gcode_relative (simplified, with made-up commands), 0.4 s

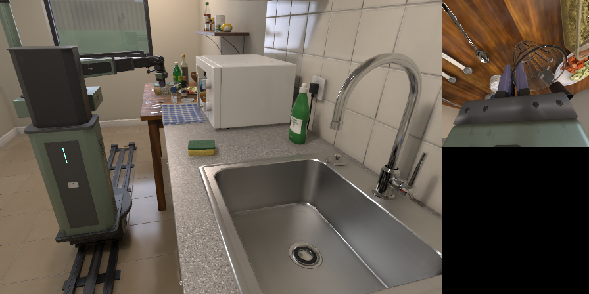R 469 -503 925, 20 -7 -98, 92 -33 22, 8. Base. Camera -1546 -477 1314, 88 -21 -42, -23 -97 0

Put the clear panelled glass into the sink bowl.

G91 G1 X-0.1 Y-0.1 Z39.8 A0.0 B0.0 C0.0 S0.2
